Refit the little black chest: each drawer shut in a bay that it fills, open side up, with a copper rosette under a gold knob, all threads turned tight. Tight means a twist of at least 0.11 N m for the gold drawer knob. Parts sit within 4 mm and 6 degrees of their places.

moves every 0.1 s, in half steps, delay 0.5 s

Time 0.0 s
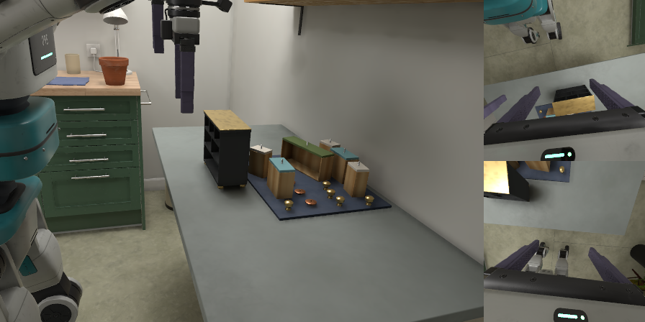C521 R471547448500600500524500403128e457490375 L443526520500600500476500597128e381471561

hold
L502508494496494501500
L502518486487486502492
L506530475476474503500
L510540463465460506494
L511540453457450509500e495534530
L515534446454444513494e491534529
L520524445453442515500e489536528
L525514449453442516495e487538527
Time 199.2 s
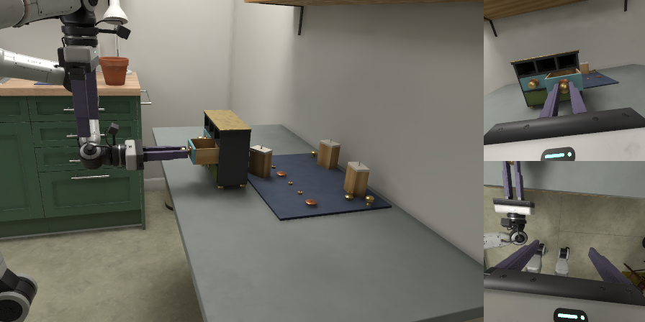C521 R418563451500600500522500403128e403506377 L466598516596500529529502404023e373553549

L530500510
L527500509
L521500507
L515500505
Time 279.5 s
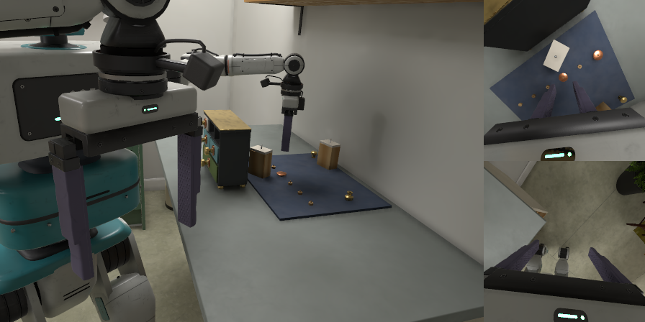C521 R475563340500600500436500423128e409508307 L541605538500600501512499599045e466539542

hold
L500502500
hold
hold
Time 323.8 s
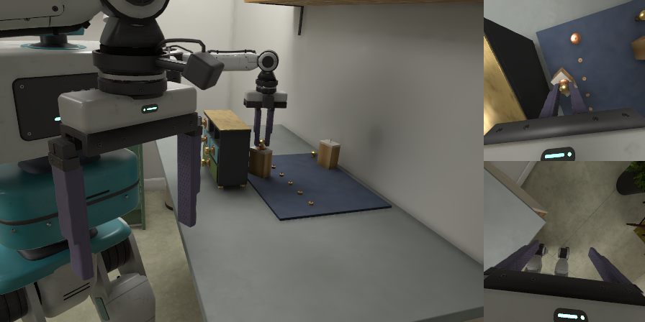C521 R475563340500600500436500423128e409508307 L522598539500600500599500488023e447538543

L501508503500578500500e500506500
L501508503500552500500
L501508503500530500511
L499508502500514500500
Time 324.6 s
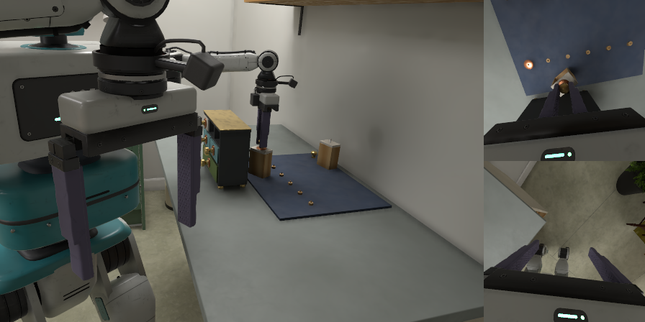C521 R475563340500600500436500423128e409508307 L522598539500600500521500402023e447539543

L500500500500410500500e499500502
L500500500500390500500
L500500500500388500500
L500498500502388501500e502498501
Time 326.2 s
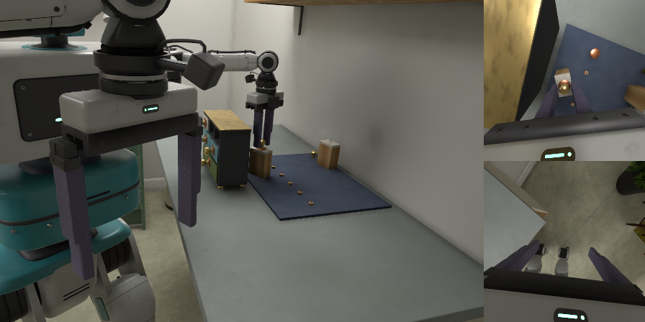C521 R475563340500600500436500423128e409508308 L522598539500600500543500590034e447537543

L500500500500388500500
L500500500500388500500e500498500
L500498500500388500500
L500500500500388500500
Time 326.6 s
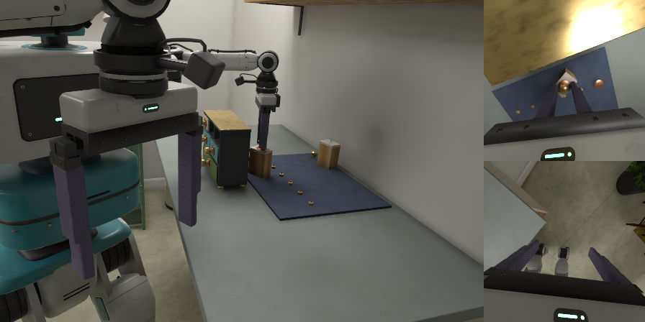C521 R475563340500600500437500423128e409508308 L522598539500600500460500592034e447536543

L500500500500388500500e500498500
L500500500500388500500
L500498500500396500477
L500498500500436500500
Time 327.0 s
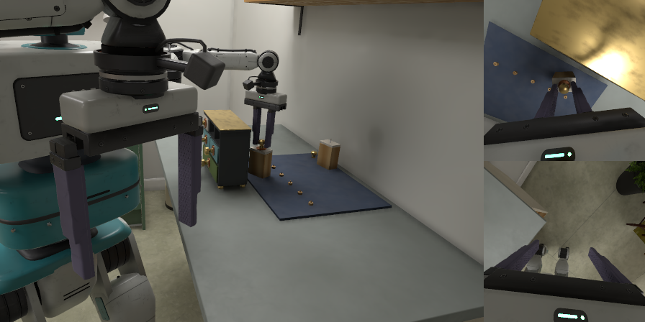C521 R475563340500600500436500423128e409508307 L522598539500600500408500540034e447535542

L500500500500478500500
hold
hold
hold
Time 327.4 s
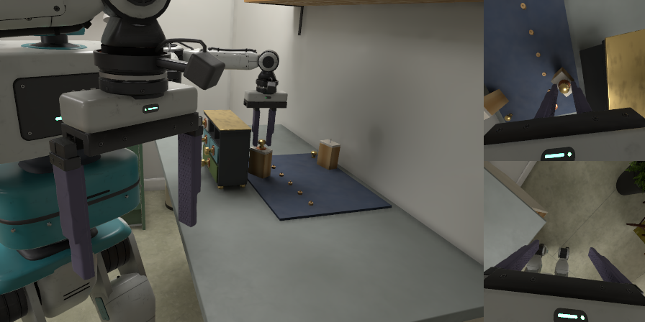C521 R475563340500600500436500423128e409508307 L522598539500600500410500457034e447533542

hold
hold
L500504500
L500506500498508499500
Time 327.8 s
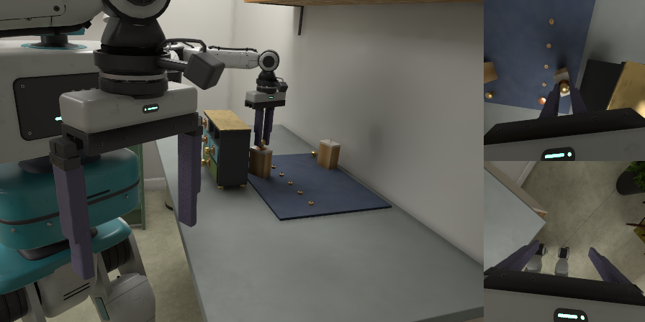C521 R475563340500600500436500423128e409508307 L522597539499600500420500440023e447533542

L500508500498546499500
L500508500500586500500e496512501
L500508500500604500500e502512501
L500508500500608500500e502512501
L500508500500608500500e502510501
L500508500499608502500e502506501
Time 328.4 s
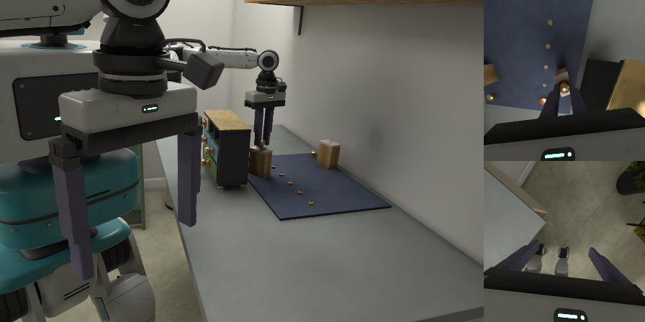C521 R475563340500600500436500423128e409508307 L522597539500600500408500461023e447533542

L500508500499608502500e502508501
L498508499500608500500
L497508501500608500500
L499508502500606500500
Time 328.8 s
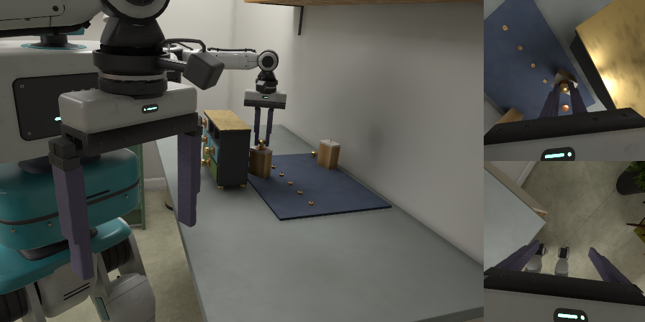C521 R475563340500600500436500423128e409508307 L522598539500600500405500531023e447535543

L499508502501606503500e502506501
L497508501501608503500e502508501
L497508501500608500500e500508500
L497508501500608500500e500508500
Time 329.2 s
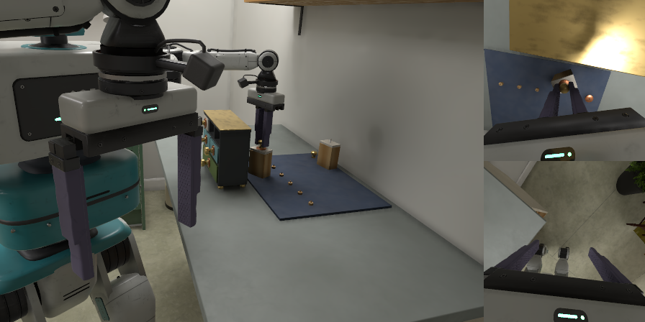C521 R475563340500600500436500423128e409508307 L522598539501600500467500595023e447536543

L497508501502608501500e500506500
L499508502501608503500e502504501
L499508502499608502500e500502500
L499508502500608500500e500504500
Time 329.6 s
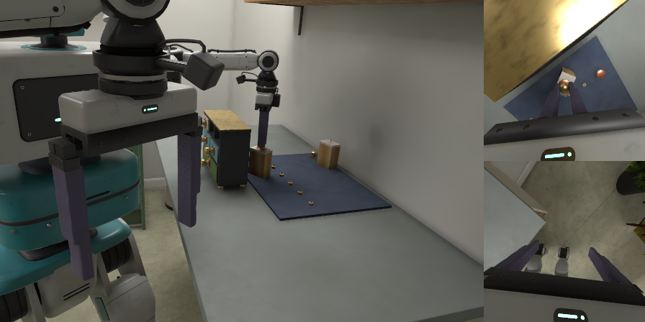C521 R475563340500600500436500423128e409508308 L522598539500600500537500593023e447537543

L499508502500608500500e500506500
L499508502500606500500e500504500
L499508502500594500500e498502499
L499508502500580500500e500502500
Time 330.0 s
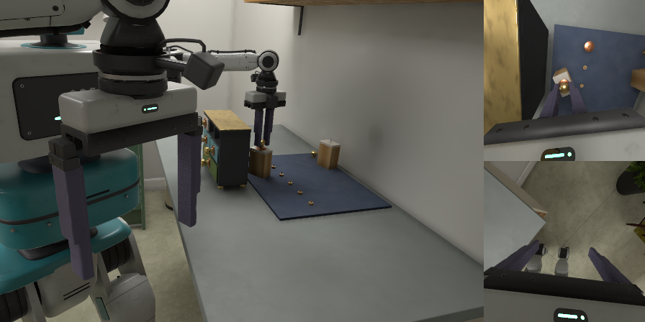C521 R475563340500600500436500423128e409508307 L522598539500600500593500536023e447538543

L499508502500560500500e500502500
L499508502500542500500e500502500
L499508502500524500500
L499508502502512501500
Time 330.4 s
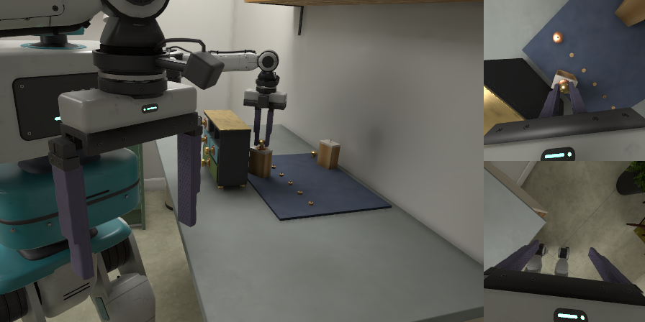C521 R475563340500600500436500423128e409508307 L522598539500600500592500460023e447538543

hold
L499508502499504502500
hold
hold
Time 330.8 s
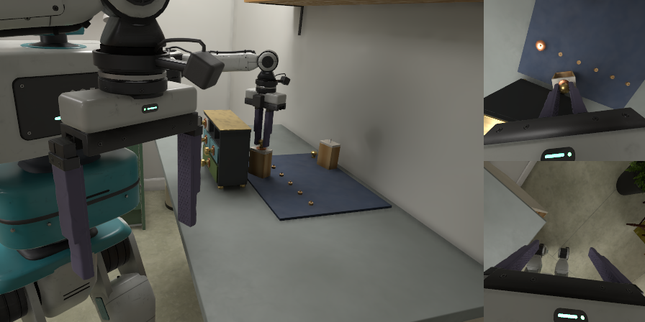C521 R475563340500600500436500423128e409508307 L522598539501600500574499433023e447539543

hold
L499506502500506500500
L499506502500526500500
L500506500500544500500
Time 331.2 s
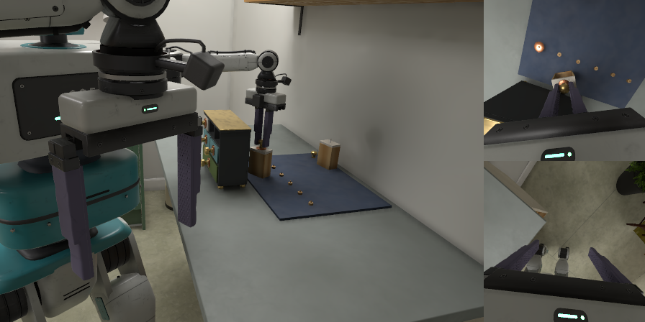C521 R475563340500600500436500423128e409508307 L522598539500600500572500431023e447538543

L500506500499540502500
L500506500499526502500
L500506500500514500500
hold
L500506500500504500500
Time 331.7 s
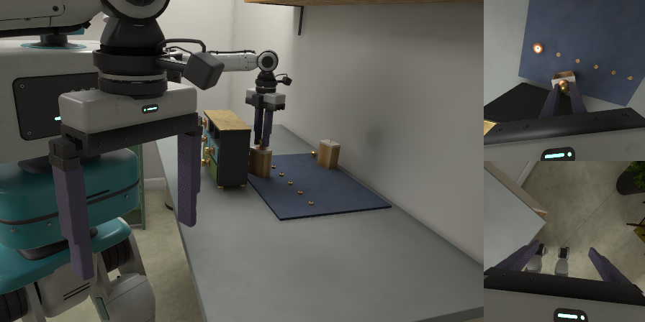C521 R475563340500600500436500423128e409508307 L522598539500600500563500422023e447538543

hold
hold
L500504500
L500500500500500500500
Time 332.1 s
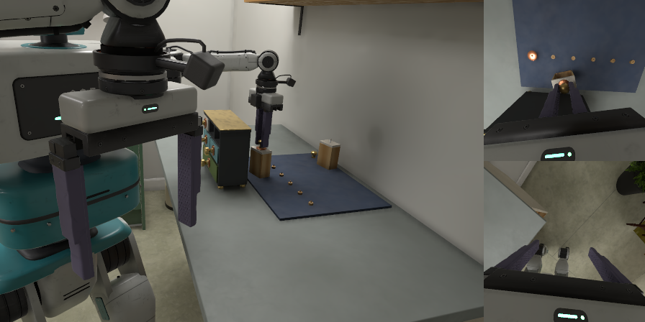C521 R475563340500600500436500423128e409508307 L522598539500600500549500413023e447538543

L501496503500490500500
L503490505500476500500e502504501
L504482508500460500500
L508478513499446502500
L517478518499436502500
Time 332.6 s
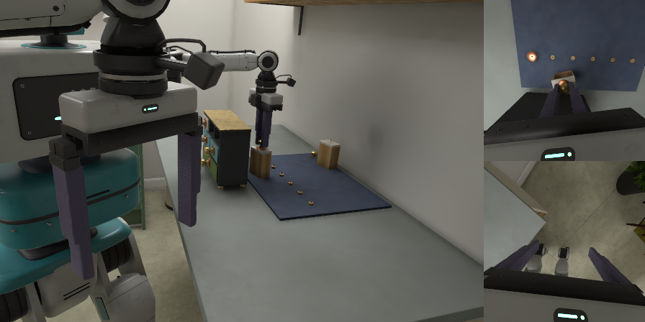C521 R475563340500600500436500423128e409508307 L522598539500600500548500412023e447538543

L524480522500428500500
L529480526502424501500e529492501
L533480527502422501500e534492500
L537476529500424500500e536488499
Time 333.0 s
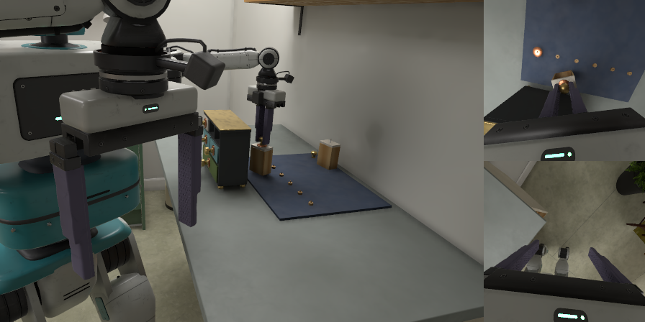C521 R475563340500600500436500423128e409508307 L524594541500600499576500435023e449537543

L539474529500426500500
L536476526502434501500e537474495
L529478520503448499500e529466495
L520484515501464498500e520480496
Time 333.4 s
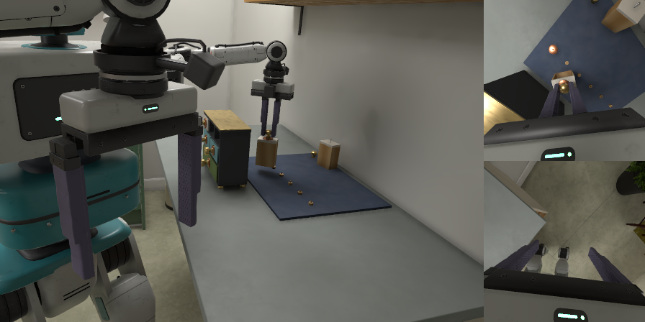C521 R475563340500600500436500423128e409508307 L529590546500600500598500481023e456535543

L512490508501478498500
L506496506500488500500
L503498503500494500500
hold
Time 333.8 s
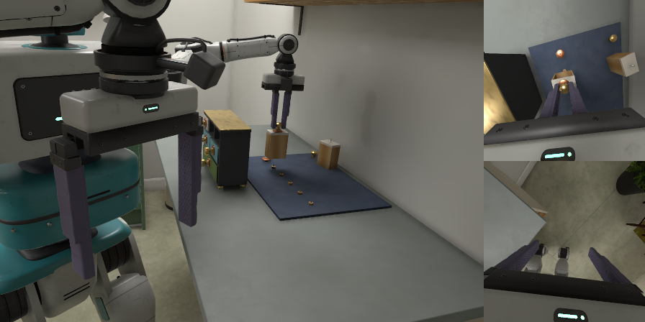C521 R476563340500600500436500423128e409508307 L537584552499600499595501530023e464529542

L500498500
hold
hold
hold
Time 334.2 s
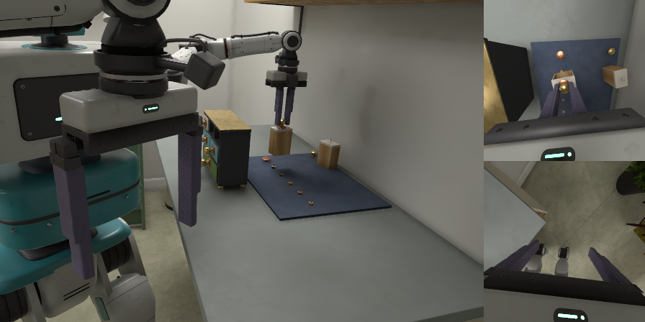C521 R475563340500600500436500423128e409508308 L539583554500600499591500542023e466529542

B498500502
B492500509
B484500520
L497500503 B476499530
R499498504 B468499539
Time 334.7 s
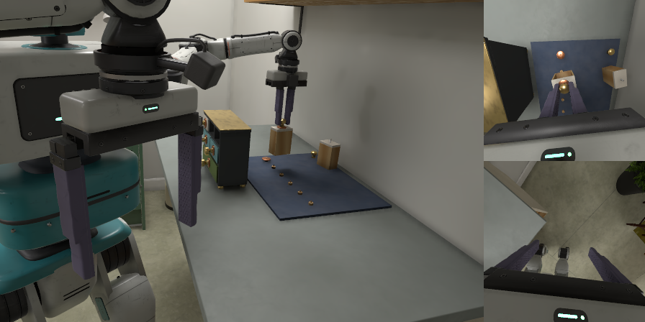C521 R475563340500600500436500423128e409508308 L539583554500600499591500542023e466528542

L497500501 B461498548
L497500503 B455498556
B450497562
L497498501 B446497568
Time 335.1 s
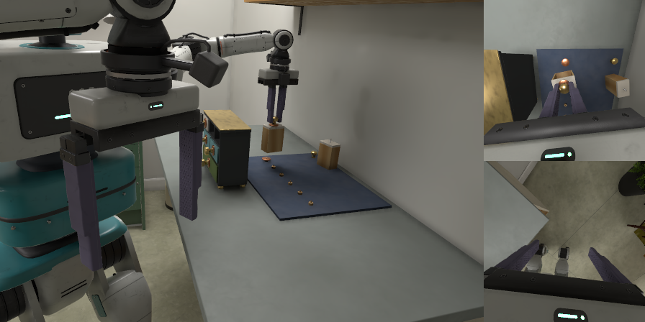C521 R475563348500600500441500419128e410508312 L527583565500600500589500547023e454528549

R500500500 B442496572
B439496575
B438495577
L498498499 B438495578
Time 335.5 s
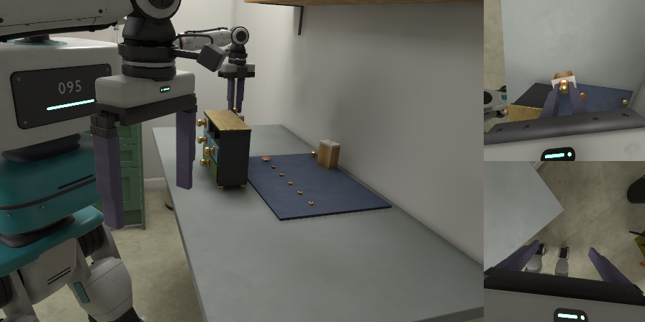C521 R471563376500600500458500409128e414508325 L478583598500600499578500563023e416528566

B439495577
R500500500 B441496574
B444497570
B447497565
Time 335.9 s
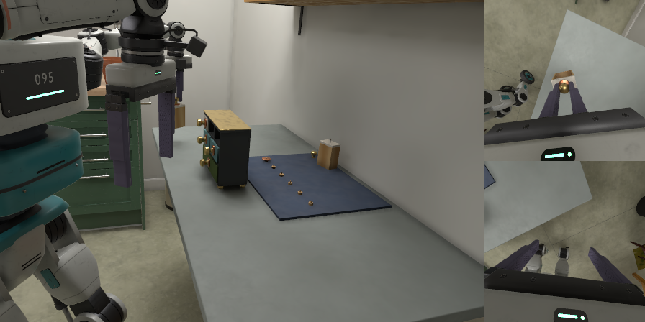C521 R460563403500600500477500403128e415508344 L421583622501600499563500577023e361528579

B452497559
B458498552
L504500499 B465499544
R503502499 B473499535
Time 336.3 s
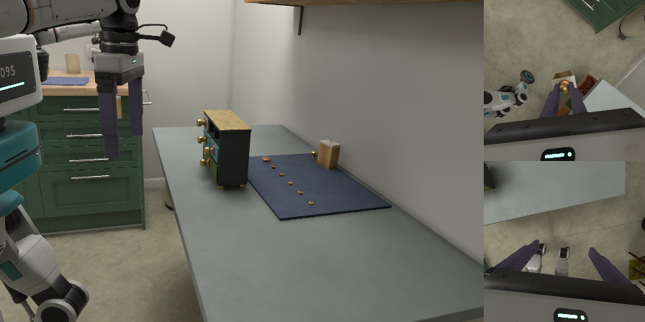C521 R441563430500600500500500400128e411508362 L353583635501600499544500590023e305529578

B480499525
R503502497 L504498499 B488500515
R501500496 L504498499
hold
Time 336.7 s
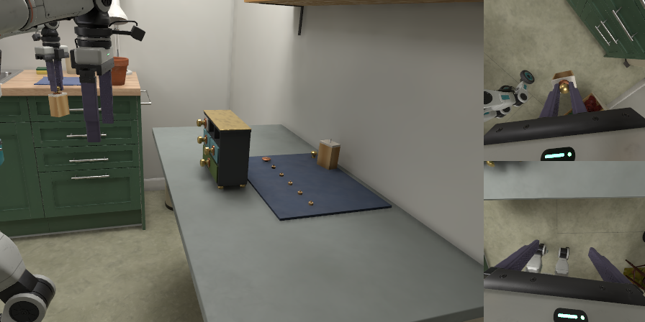C521 R424563446500600500517500401128e406508375 L304583634501600500528500596023e266529570

L504500501499500502500
R500500500
L498500499
hold
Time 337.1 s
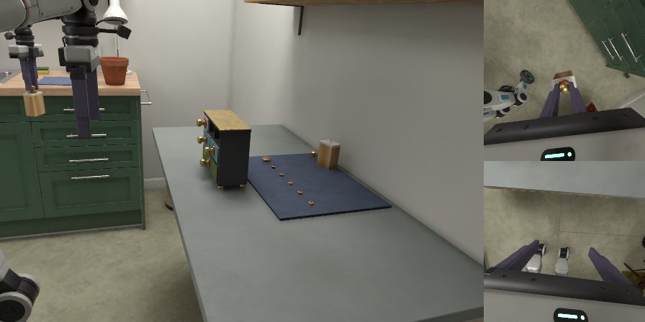C521 R419563450500600500522500402128e404508378 L289583632501600500523500597023e254529566

hold
L503500499500502500500
L517500493500510500500
L536498484500520500500
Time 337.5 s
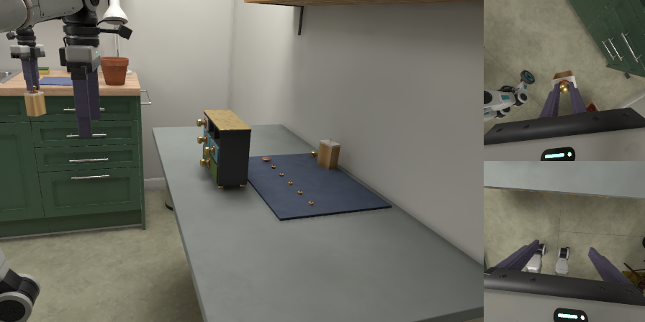C521 R419563450500600500522500402128e404508378 L290583632500600500523500597023e255528567

L561498473501534498500
L581498463501546498500
L596498455501556498500
L606500452501560498500
L609500449501560496500
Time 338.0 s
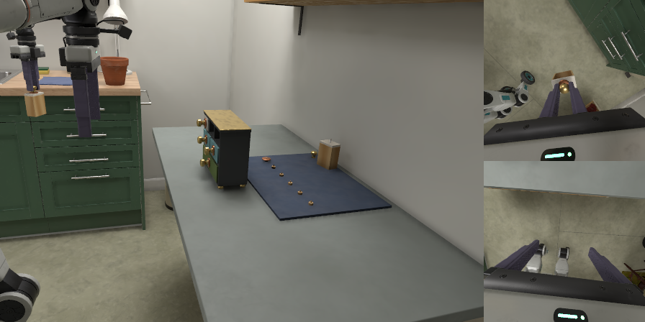C521 R419563450500600500522500402128e404508378 L293583631500600500529500596023e255528567

L609500449502560494500
L607500446502560492500
L606500444505558491500
L606500444508556488500e536516524
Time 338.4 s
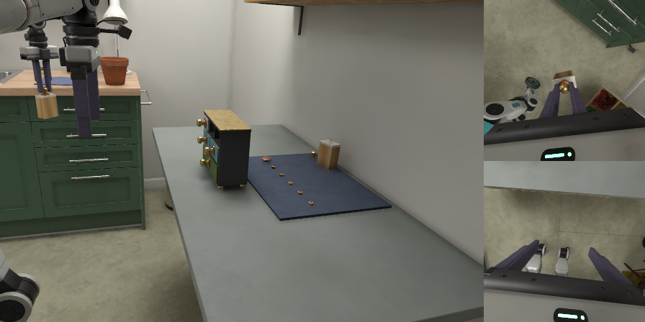C521 R419563450500600500522500402128e404508378 L315583621501600501566499575023e259529571

L607502442509554484500e537516522
L605504439510552482500e539512521
L605504435512550481500e536514520
L605502433517546478500
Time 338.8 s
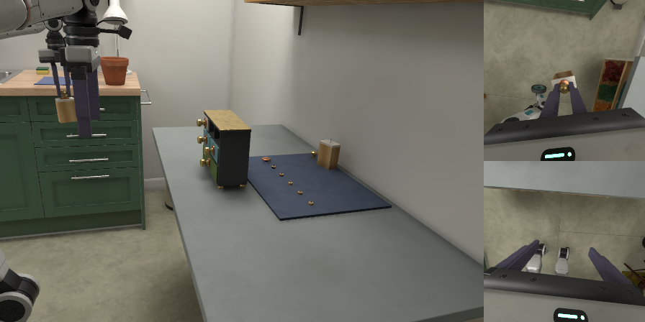C521 R419563450500600500522500402128e404508378 L339583609506600502593494537023e267531577

L603502432520544477500
L600504431521544475500
L600502429523542474500
L599500427526538471500
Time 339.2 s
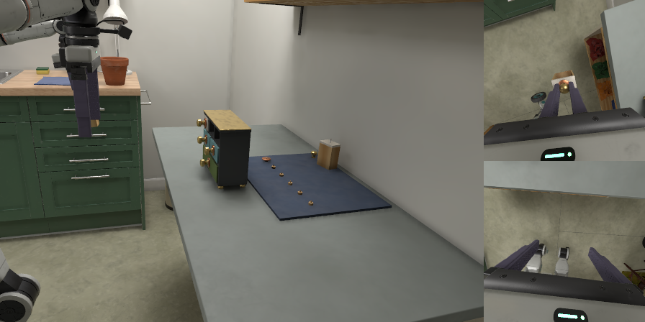C521 R419563450500600500522500402128e404508378 L360584597518598505598482501023e276535583

L598498424529534467500
L594496421532530466500
L593494418534528465500
L591492418536528465500
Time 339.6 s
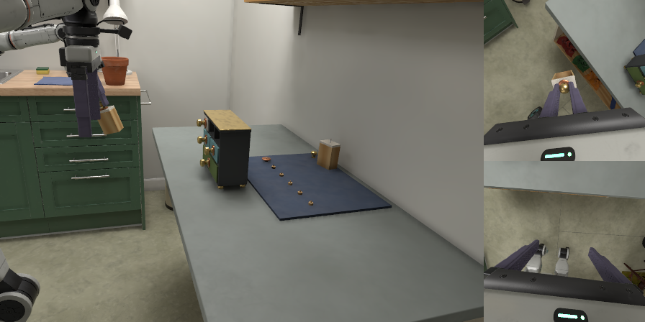C521 R419563450500600500522500402128e404508378 L383584582537592511588469464023e286536586

L589488417539526464500
L588486415541522463500
L586486414543518465500e626554475
L584484414544516466500e627554459
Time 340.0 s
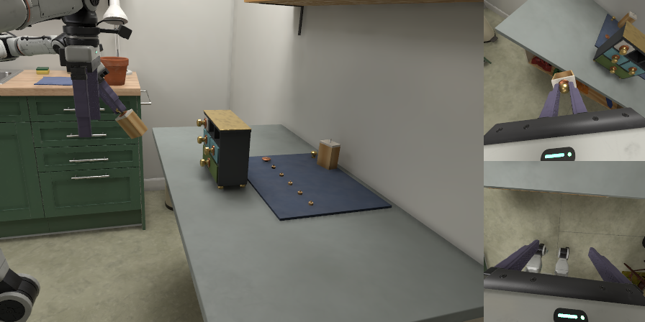C521 R419563450500600500522500402128e404508378 L404584564562576519566463435023e300540589

L580480412547514465500
L574482412546510467500
L571486422546508468500
L561508459534504477500
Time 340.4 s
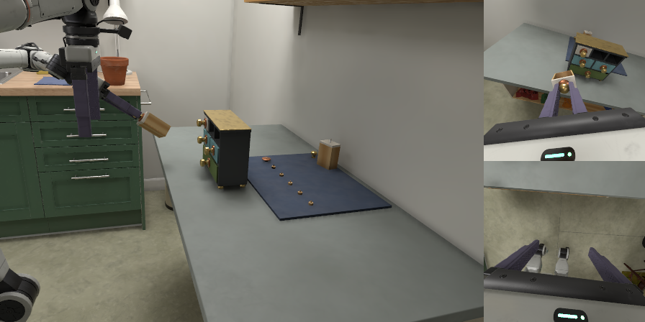C521 R419563450500600500522500402128e404508378 L424581545583550525543472414023e326550587

L551530499519502487500
L533532521508502494500
L517524524
L507514517500500500500
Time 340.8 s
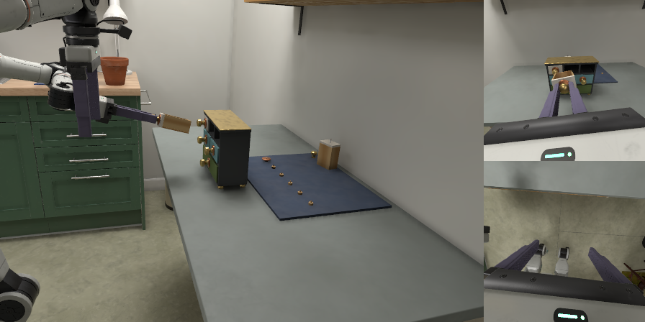C521 R419563450500600500522500402128e404508378 L442577526594517529530496405023e350562573

L503508509
hold
hold
hold
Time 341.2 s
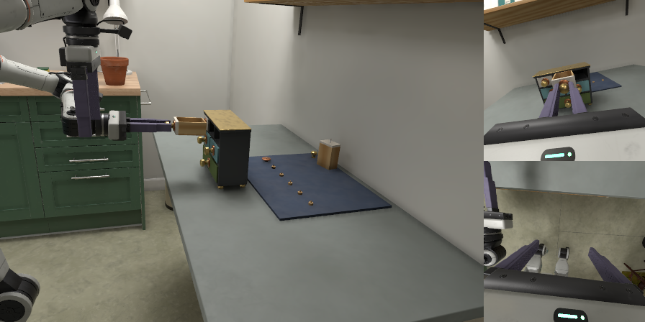C521 R419563450500600500522500402128e404508378 L451582524596504529529506404023e352565570

hold
hold
hold
hold
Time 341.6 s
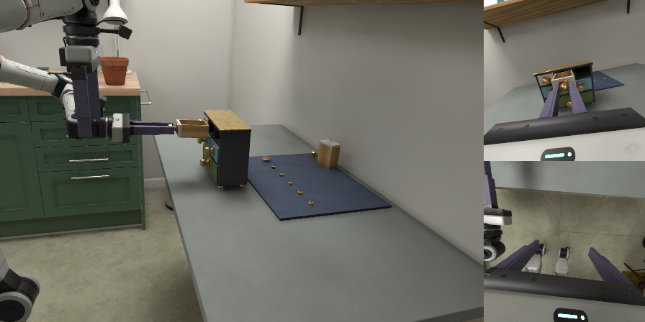C521 R419563450500600500522500402128e404508378 L452584526596504529529506404023e351565571

L504500501
L508502502503498499500
L510502501
L512502502500500500500
L510498503e504492501
L509498505e504492501
L507500504e503498499
L506500502e503498499
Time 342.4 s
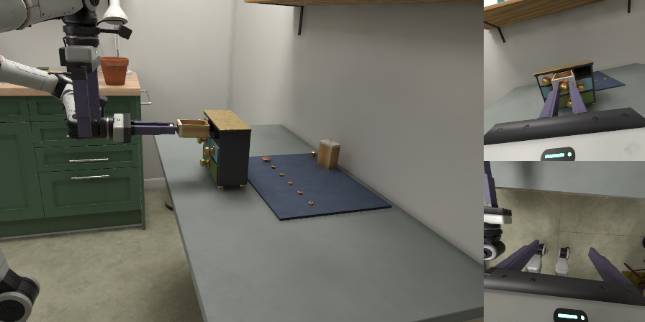C521 R419563450500600500522500402128e404508378 L453584527595504530530507405023e352566570

L503498499
L503494499
L502494501
hold
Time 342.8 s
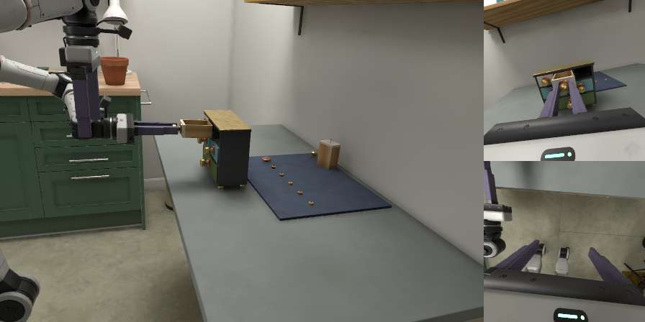C521 R419563450500600500522500402128e404508378 L456584527595504530529507405023e353565570

L504500501501500498500
L506500502501500496500
L508502502502500494500
L508504502502500494500
